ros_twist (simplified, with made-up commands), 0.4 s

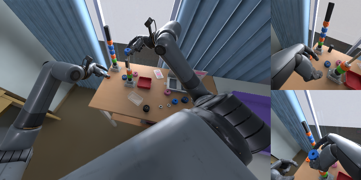R 530 -210 287, 23 74 -63, 92 -37 -10, 20, tips 16 21 123, 26 70 125, 6 45 63, -14 42 57. L 543 -57 178, -10 -67 -73, -99 -2 15, 21, tips 17 -21 124, 26 -72 125, 6 -44 75, -13 -40 66. Base. Head -27 56. Camera 113 -33 579, 50 -26 -83, -46 -89 0

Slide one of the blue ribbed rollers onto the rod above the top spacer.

right_twist: {linear: {x: 0.002, y: 0.002, z: -0.109}, angular: {x: 0.00, y: 0.00, z: 0.32}}
right_gripper: {position: 0.005}
right_thumb: {thumb_x: 0.000, thumb_y: 0.000, thumb_z: 0.000}
right_index: {index_x: 0.000, index_y: 0.000, index_z: 0.000}
right_middle: {middle_x: 0.000, middle_y: 0.000, middle_z: 0.000}
right_ring: {ring_x: 0.000, ring_y: 0.000, ring_z: 0.000}
left_twist: {linear: {x: 0.000, y: 0.000, z: 0.000}, angular: {x: 0.00, y: 0.00, z: 0.00}}
left_gripper: {position: 0.021}
left_thumb: {thumb_x: 0.000, thumb_y: 0.000, thumb_z: 0.000}
left_index: {index_x: 0.000, index_y: 0.000, index_z: 0.000}
left_middle: {middle_x: 0.000, middle_y: 0.000, middle_z: 0.000}
left_ring: {ring_x: 0.000, ring_y: 0.000, ring_z: 0.000}
cmd_vel: {linear: {x: 0.000, y: 0.000}, angular: {z: 0.000}}
head: {pan: 0.00, tilt: 0.00}
